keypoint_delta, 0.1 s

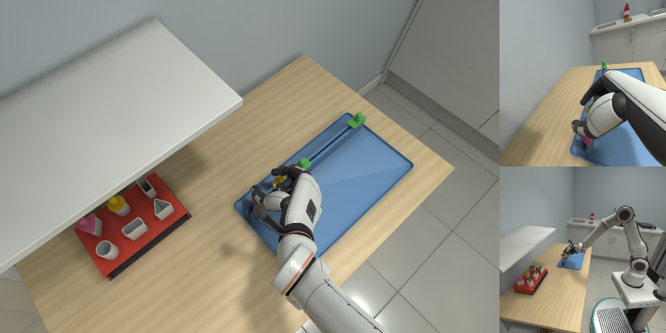R 30 705 319, -51 66 55, 74 1 68, 26, tips 21 33 177, 22 100 178, 9 62 105, -14 57 94, -30 56 84. Base. Camera 839, -2 89 46, 100 2 0

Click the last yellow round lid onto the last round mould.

R532504513507503507501502499t500500500i500499500m500501501r500500500l500500499 B500500500
